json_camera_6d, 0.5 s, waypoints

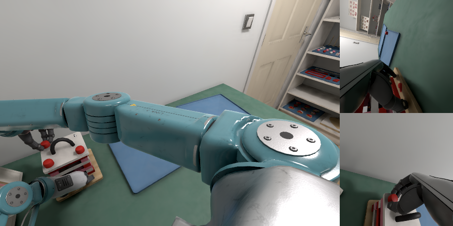R -424 102 550, 0 80 60, -2 -60 80, 20, tips 16 29 125, 24 64 125, 7 64 125. L -313 248 561, -28 43 86, -82 36 -45, 46, tips 10 -5 123, 13 -89 125, 6 -43 73. Base. Head -59 37. Camera 559, 0 -80 -60
{"right": {"position": [-0.424, 0.102, 0.550], "rotation": [-1.000, 0.010, -0.012, -0.016, -0.602, 0.798], "gripper": 0.020, "thumb": [0.016, 0.029, 0.125], "index": [0.024, 0.064, 0.125], "middle": [0.007, 0.064, 0.125]}, "left": {"position": [-0.313, 0.248, 0.561], "rotation": [0.505, 0.827, -0.246, -0.816, 0.364, -0.450], "gripper": 0.046, "thumb": [0.010, -0.005, 0.123], "index": [0.013, -0.089, 0.125], "middle": [0.006, -0.043, 0.073]}, "base": [0.000, 0.000, 0.000], "head": [-1.028, 0.649]}

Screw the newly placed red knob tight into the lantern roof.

{"right": {"position": [-0.425, 0.102, 0.552], "rotation": [-0.669, 0.450, -0.591, -0.743, -0.397, 0.539], "gripper": 0.028, "thumb": [0.016, 0.026, 0.125], "index": [0.024, 0.067, 0.125], "middle": [0.007, 0.068, 0.125]}, "left": {"position": [-0.313, 0.257, 0.565], "rotation": [0.506, 0.822, -0.261, -0.815, 0.356, -0.456], "gripper": 0.045, "thumb": [0.016, -0.005, 0.124], "index": [0.015, -0.087, 0.126], "middle": [0.006, -0.043, 0.072]}, "base": [0.000, 0.000, 0.000], "head": [-1.025, 0.649]}
